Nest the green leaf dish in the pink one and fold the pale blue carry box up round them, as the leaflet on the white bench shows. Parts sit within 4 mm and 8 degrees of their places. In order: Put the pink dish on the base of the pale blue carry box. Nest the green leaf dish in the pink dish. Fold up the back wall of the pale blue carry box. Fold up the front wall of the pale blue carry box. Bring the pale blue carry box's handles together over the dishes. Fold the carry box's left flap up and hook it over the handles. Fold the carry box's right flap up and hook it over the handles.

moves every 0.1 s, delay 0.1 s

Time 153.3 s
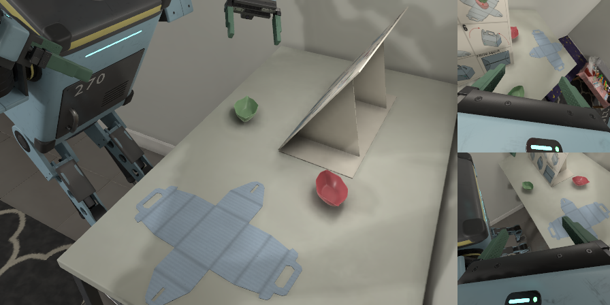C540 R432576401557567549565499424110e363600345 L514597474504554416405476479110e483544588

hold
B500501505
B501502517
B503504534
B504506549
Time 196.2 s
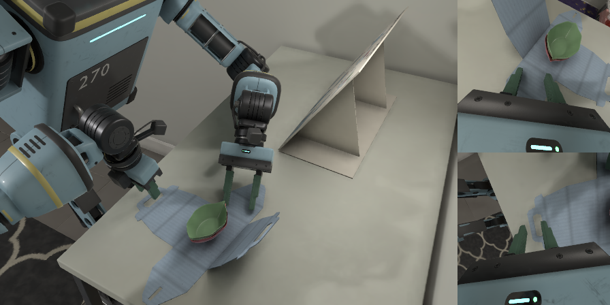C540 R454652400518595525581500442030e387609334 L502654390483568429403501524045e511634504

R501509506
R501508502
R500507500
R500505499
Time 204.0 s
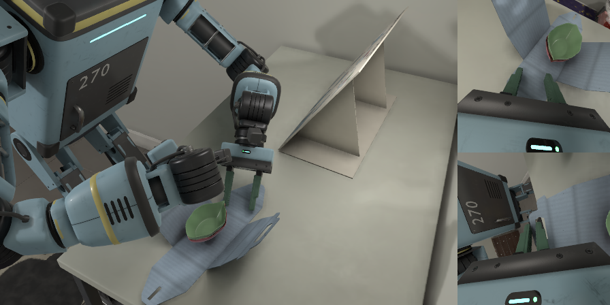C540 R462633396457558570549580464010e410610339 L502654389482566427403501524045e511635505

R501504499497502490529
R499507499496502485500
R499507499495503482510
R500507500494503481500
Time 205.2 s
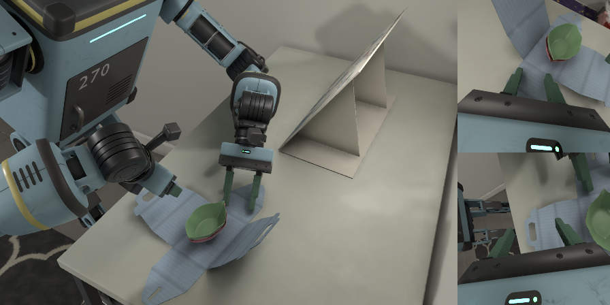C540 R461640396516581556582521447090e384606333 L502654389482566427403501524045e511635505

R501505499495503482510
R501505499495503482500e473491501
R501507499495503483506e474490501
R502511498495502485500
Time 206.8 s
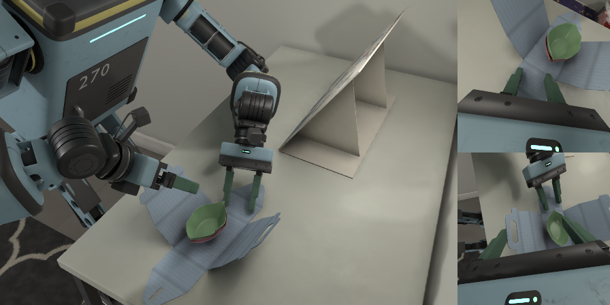C540 R471629384554572543578476443110e370599333 L502654389482566427403501524045e511635505

R521478472499500497500
R524485471499500498500
R527492471e520502498
R530499474499500499500e524504499
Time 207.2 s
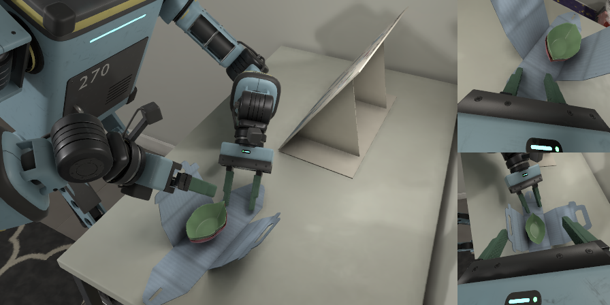C540 R480621372556571542577472443110e375599332 L502654389482566427403501524045e511635505

R531504477
R529508479
R527509480
R524509482
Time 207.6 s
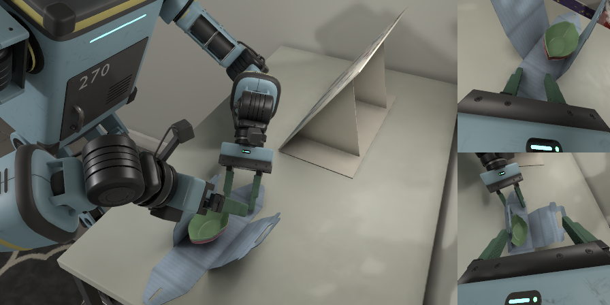C540 R493622362557571541577471444110e386601332 L502654389482566427403501524045e511635505

R520508485501501500500
R512507491503500503500
R505506496505500507500
R503507498507500511500
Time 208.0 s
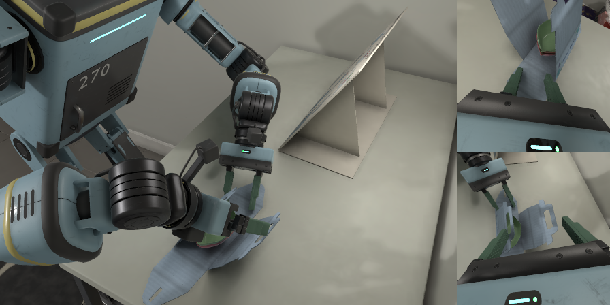C540 R500626357554572544578476443110e394604333 L502654389482566427403501524045e511635505

R503509499509500513500
R502509499510500514500
R499507501510500513482
R491501507
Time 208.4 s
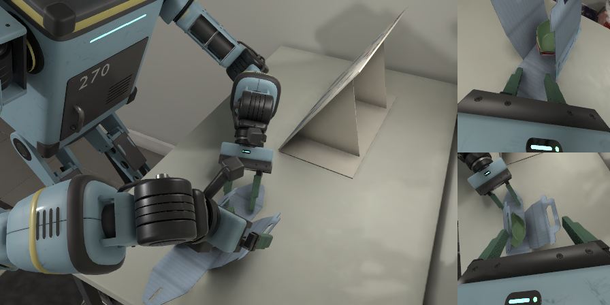C540 R500629357540574554581500441110e403604335 L502654389482566427403501524045e511635505

R482495514500500500464
R477494517498501498500
R477497516498500498470
R480502515
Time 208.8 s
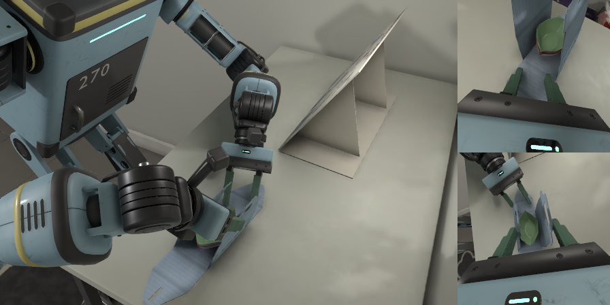C540 R492627363539574554580501441064e397603334 L502654389482566427403501524045e511635505

R483505513500500500490
R487506510500500500490
R490505507500500500490
R495503504
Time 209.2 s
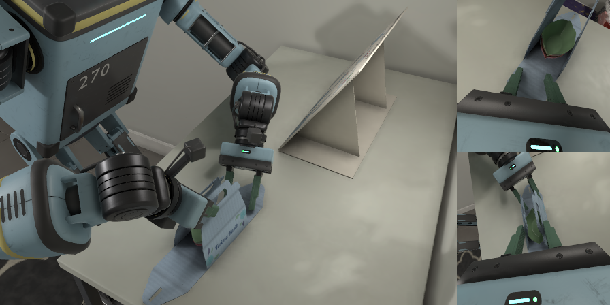C540 R485629368539574554581500441037e389604333 L502654389482566427403501524045e511635505

R499501501500500500497
hold
hold
R501500500500500500513
R501499500500500500532
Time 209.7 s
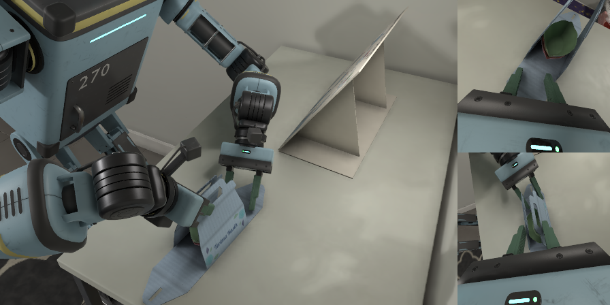C540 R484629369540574554581500441034e387604333 L502654389482566427403501524045e511635505

R501498500
R501497499500500500536
R501497499
R500495500501500500520
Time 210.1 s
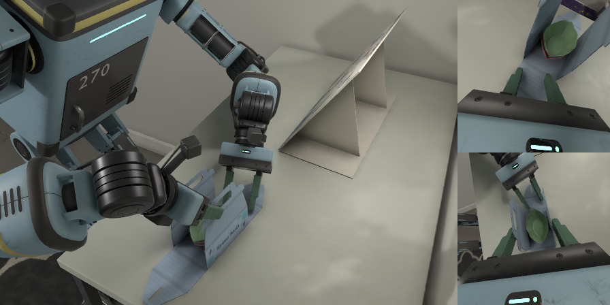C540 R484629369540574554581500441072e388603333 L502654389482566427403501524045e511635505

R500489500
R501482499e503490498
R501479500
R500481500
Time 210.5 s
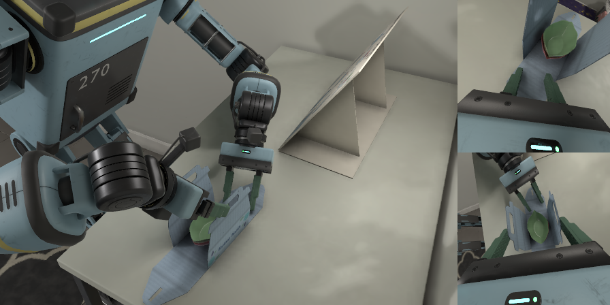C540 R484625369540574554580500441099e388601332 L502654389482566427403501524045e511634505

R500488500
R501495499
R501499499
hold
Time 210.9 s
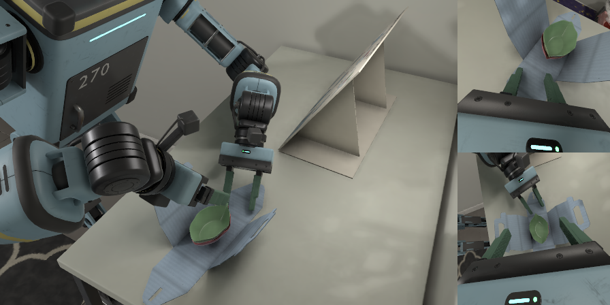C540 R485618369540574554580500441099e389599332 L502654389482566427403501524045e511634505

hold
hold
R502514501499499501495
R505528503498499501486
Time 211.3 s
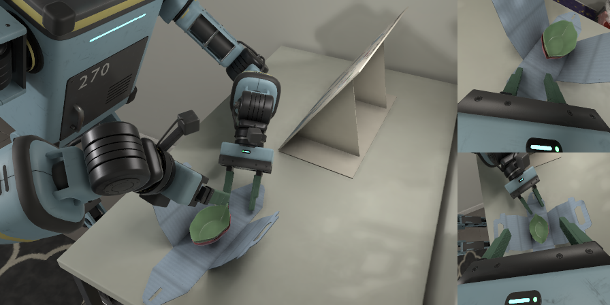C540 R485618369540574554581500441099e389599332 L502654389482566427403501524045e511634505

R507540505498499501500
R508546506498499501500
R508544507
R507537507499500501500
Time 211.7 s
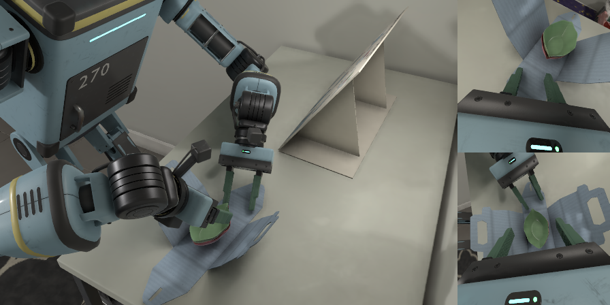C540 R487636372537576553582500442085e391605333 L502654389482566427403501524045e511634505

R505530506
R504524505
R503514503
hold
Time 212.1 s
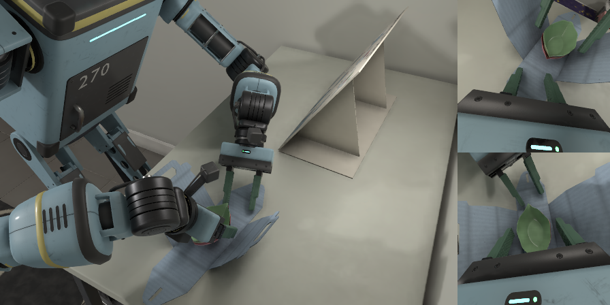C540 R489648374537577552582500442085e393611336 L502654389482566427403501524045e511634505

hold
R500500499500500500474
hold
hold
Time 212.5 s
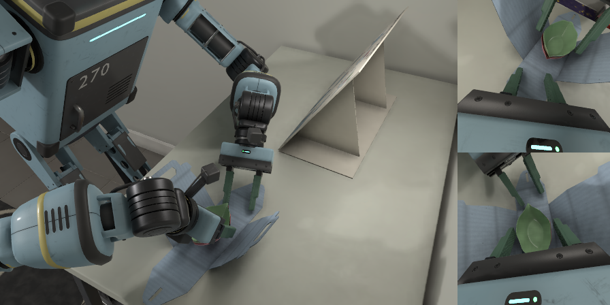C540 R489648374537577552582500442070e393611336 L502654389482566427403501524045e511634505

R501500500
hold
R502500500500501500500
R503500501
R502500501500501500500
